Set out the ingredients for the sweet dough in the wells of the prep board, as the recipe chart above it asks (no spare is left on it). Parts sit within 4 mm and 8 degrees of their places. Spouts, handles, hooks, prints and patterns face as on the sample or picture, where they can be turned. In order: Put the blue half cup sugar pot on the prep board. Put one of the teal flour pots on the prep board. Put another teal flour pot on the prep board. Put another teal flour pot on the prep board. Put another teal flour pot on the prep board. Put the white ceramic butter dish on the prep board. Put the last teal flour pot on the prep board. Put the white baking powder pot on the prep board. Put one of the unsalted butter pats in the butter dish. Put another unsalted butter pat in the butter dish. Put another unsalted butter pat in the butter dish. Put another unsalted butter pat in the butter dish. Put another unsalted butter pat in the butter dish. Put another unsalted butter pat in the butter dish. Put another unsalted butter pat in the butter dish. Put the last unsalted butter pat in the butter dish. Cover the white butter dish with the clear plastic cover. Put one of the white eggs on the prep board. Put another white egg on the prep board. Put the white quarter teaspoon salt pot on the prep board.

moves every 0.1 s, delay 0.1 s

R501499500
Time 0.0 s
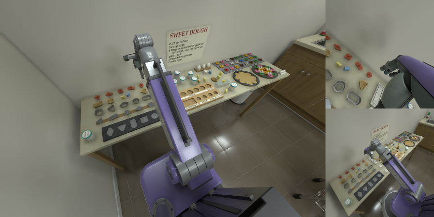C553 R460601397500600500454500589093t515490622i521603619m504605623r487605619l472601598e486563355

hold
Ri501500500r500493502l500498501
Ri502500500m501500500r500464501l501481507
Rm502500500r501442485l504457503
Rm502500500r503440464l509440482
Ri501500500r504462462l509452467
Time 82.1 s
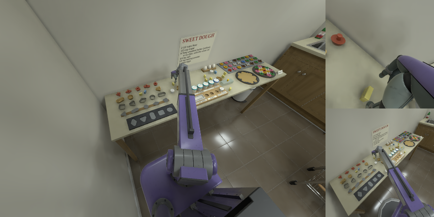C553 R526683482500600499458500591036t515510622i515585623m506536587r491531578l481532570e540631434

hold
R502499499
hold
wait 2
R500510499501500499500t500502500i500499500
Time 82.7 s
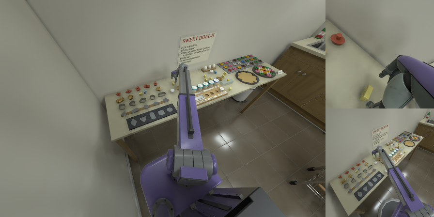C553 R527683482500600499458500591036t515510622i515585623m506536587r491531578l481532570e540631434

R500521499t500506500i500495500
R500526499t500509500i500492500
R501523499t500510500i500490500
R501516499i500490500
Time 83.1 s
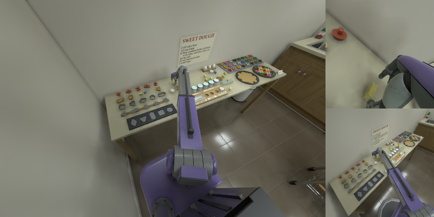C553 R527690482500600500458500591028t515515622i515580623m506536587r491531578l481532570e540637434

R500510499t500505500i500490500
R500503499t500504500i500495500
Rt500505500i500496500
hold
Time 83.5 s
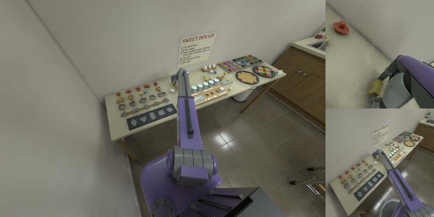C553 R527695482500600500458500591015t515522622i515569623m506536587r491531578l481532570e540641434

Rt500502499i500496499m500500499l501501500
Rt500506498i501491499m500499496r500499497l501500498
R500498499t500507498i501491499m500498496r500499496l502499496
R500491499t501508498m500498496r500499496
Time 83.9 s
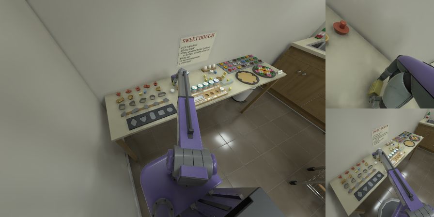C553 R527695482501600500458500591013t515523622i515567623m506536586r491531578l482532570e540641434

R500482499i501492499m500498496r500499496l502500496
R502468498499500500500m501498496r500499496l502500496
R506459495m501499496r500499496l501500496
R516456487498501499500m500499496r500499496l501500496
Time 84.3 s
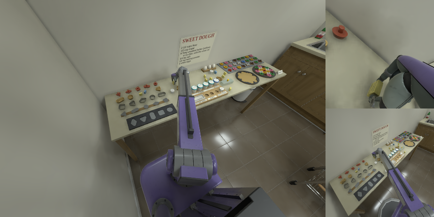C553 R527689482501600500458500591011t515523622i515565623m506534581r491530573l483531564e540635434

R526459479497501498500i501494499m500499496r500499496
R535467472497501498500m500499496r500499496l500500498
R541478468497500499500
R544489465496500499500m500500497r500500497
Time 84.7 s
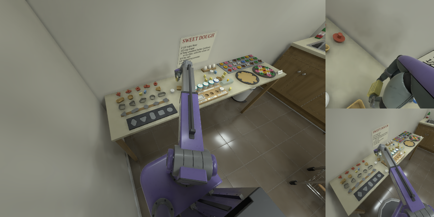C553 R536673475503600497459504591011t515523622i515565623m507532576r492529569l483531560e547621428

R546494464496500498500
R545497465495501498500
R546499465495501498500r500500497l501500500
R545500465496501498500
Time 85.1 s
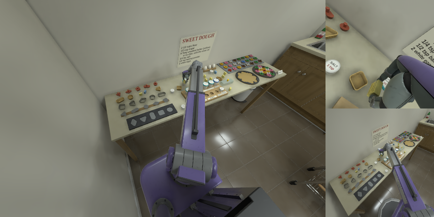C553 R554670461504600492460509591011t515523622i516565623m507532573r492529568l483531559e561617417

R545500464496500498500
R545499464496500498500
R545499465496501498500
R545501465496501498500
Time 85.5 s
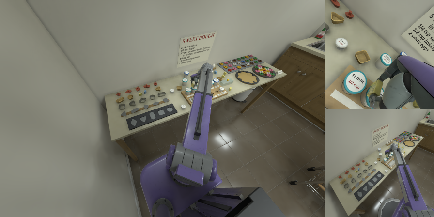C553 R572670447506599487461514591011t515523622i516565623m507532573r492529567l483531558e574617407

R544504466496500498500
R535514473497500499500
R524524481498500499500
R511526491498500499500
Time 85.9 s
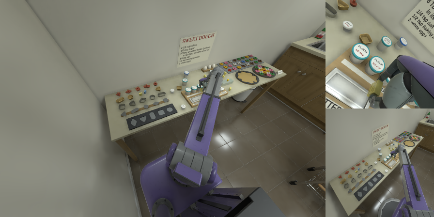C553 R589673434508598483461519590011t515523622i516565623m507532573r492529566l483531558e587618397

R504522497
R500512500
R499504499
hold
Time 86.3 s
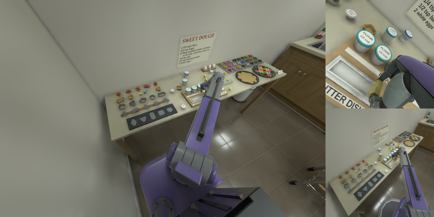C553 R592682432508598481462521590011t515523622i516565623m507532573r492529566l483531558e590625396

hold
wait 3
R499500500
hold
R499499500
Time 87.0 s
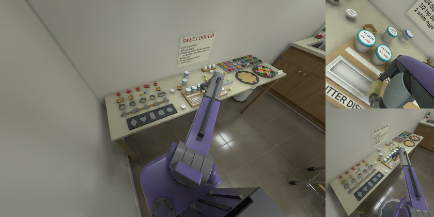C553 R591682432509598481462521590011t515523622i516565623m507532573r492529566l483531558e590625396

R499499500
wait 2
R502504501500501500500
R503508503
R503510504501501501500
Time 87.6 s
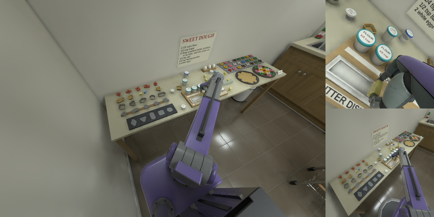C553 R592683433508598481462521590011t515523622i516565623m507532573r492529566l483531558e590626396

R501507502503501501500
R501505499508500503500
R501504495513500505500
R503504495514500506500
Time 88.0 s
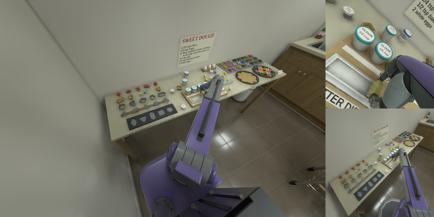C553 R592686433505599487462514592011t515523622i516565623m507532573r492529566l483531558e591629395

R503503495511500505500
R502501497506500503500
hold
hold
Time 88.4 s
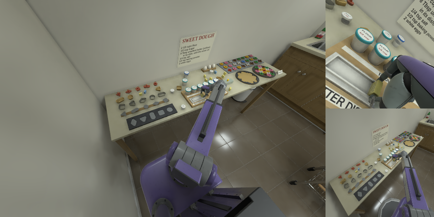C553 R593687432500600500462500592011t515523622i516565623m507532573r492529566l483531558e594634387

R500500500
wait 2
Rt501506499i500496500
R500499500t500502500i500499500r500500499
Rt500499500i500501500r500500501l500500501
Rr499500500l499500500
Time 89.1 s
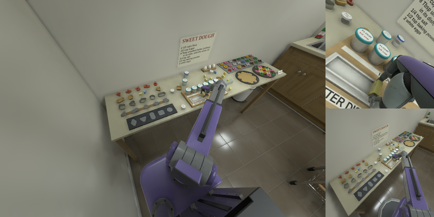C553 R593687433500600500462500592011t515523622i515565623m507532573r492529567l483531558e594634387

R499499499t500499500i500501500r500500499l500500499
R499497499t500499500i500501500r500500499l501500500
R498491499t500497500i500503500l501500500
R495483500t500494500i500508500m500501503r500500503l500500502
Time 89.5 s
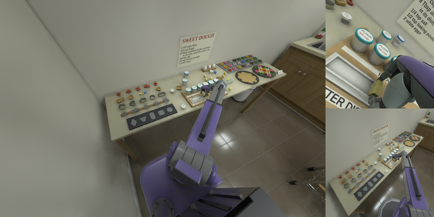C553 R593687432500600500462500592014t515521622i515567623m507532573r492529567l483531558e594634387

R483474501501504500500t500492500i500512500m500502507l499501505
R470468502501508500500t500490500i500513500m500501505r500500503l500500505
R455472502501512500500t500490499i500512499m500501503r500501503l500501508
R446480503502514500500t500492500i500509499m500501503r500501503l500501507
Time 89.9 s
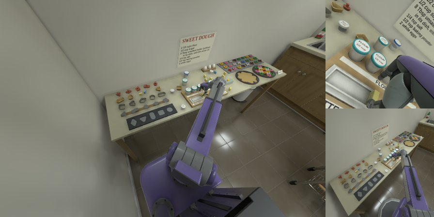C553 R587678433500600500467499594028t515513622i515579623m507534578r492528570l482531562e588626386

R440489504502516500500t500496500m499502507r500501503l500502504
R439494505502517501500t500499500m499502507r500501503l500501502
R438498504502518501500t500502500r499501503l500501502
R438499504502519500500
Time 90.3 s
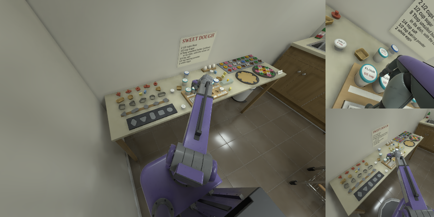C553 R565673435500600502487498599041t515506622i515587622m506536585r492530575l482532567e564622383

R438499504502519500500r500501502
R439499504503520500500l500500501
R439500504503521500500
R441500504502521500500l501500502
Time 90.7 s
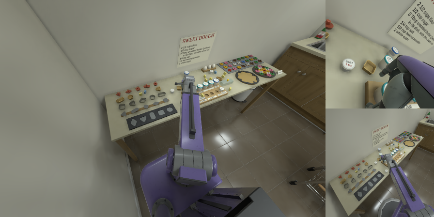C553 R541673437501600505513495599039t515507622i515588622m506536586r492531577l482533569e537623381

R441500504502520500500
R441499504502520500500
R442499504502521500500
R442500505502521500500
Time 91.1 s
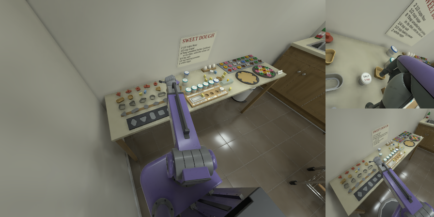C553 R517673439504600507540492591039t515508622i515588622m506536586r492531578l482532570e511623383

R440500505502521499500
R440500504502520499500
R440499504501520499500
R440499505501520499500
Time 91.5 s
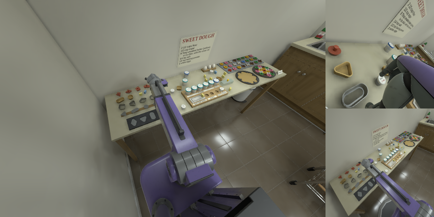C553 R494673441507599509564488576039t515508622i515588622m506536586r492531578l482532570e484624389

R439499505501519499500
R440500505501518499500
R439500504501517499500
R440502505500516499500
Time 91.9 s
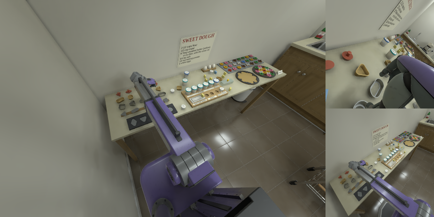C553 R470673443512599508581486556039t515508622i515588622m506536586r492531578l482532570e456625398

R444506504500514499500
R451511504500511500500
R466515502500507500500
R482515501500504500500
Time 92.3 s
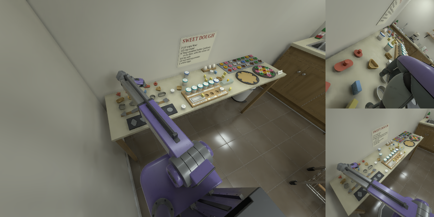C553 R447675444515599506591484539039t515508622i515588622m506536586r492531578l482532570e431628406

R494510500
R499504500500500501500
hold
hold
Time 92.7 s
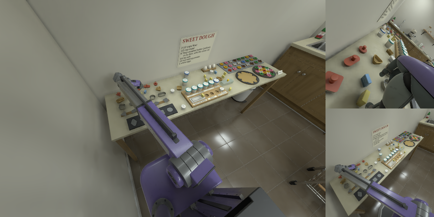C553 R442680445515599506592484536039t515508622i515588622m506536586r492531578l482532570e426632408

hold
hold
R503498500
hold
R503498499
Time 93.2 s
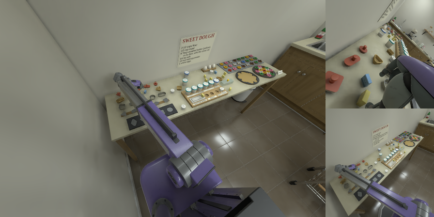C553 R443680445515599506592484536039t515508622i515588622m506536586r492531578l482532570e426632408

R502499499
hold
hold
R502507499500501500500t500502500i500490501
R502515498500502500500t500505500i500486501
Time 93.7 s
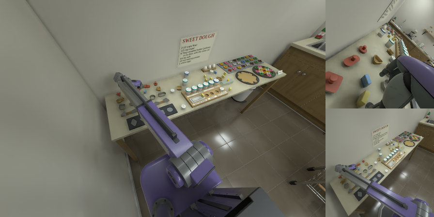C553 R443680445515599506592484536039t515508622i515588622m506536586r492531578l482532570e426632408

R502523498t500509500i500485500
R502525498500502501500t500509500
R501523499t500507500i500495500
R501519499t500506500i500497500
